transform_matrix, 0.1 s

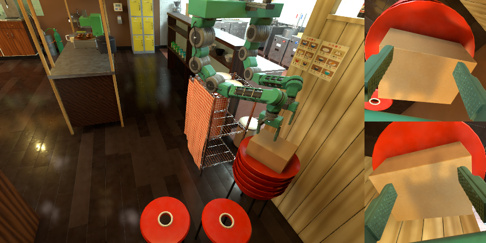R 523 -79 945, 8 10 -99, -96 -27 -10, 89. L 461 140 945, 12 -4 -99, 96 27 10, 87. Base. Camera 966 -918 1605, -69 42 -60, 48 88 6
right matrix: 0.276 -0.958 0.080 0.523 -0.958 -0.268 0.097 -0.079 -0.072 -0.103 -0.992 0.945; gripper: 0.089
left matrix: -0.263 0.957 0.120 0.461 0.962 0.269 -0.042 0.140 -0.073 0.104 -0.992 0.945; gripper: 0.087
base: 0.000 0.000 0.000

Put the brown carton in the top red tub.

right matrix: 0.277 -0.958 0.078 0.523 -0.958 -0.269 0.097 -0.079 -0.072 -0.102 -0.992 0.945; gripper: 0.104
left matrix: -0.263 0.958 0.117 0.461 0.962 0.269 -0.043 0.140 -0.072 0.101 -0.992 0.945; gripper: 0.104
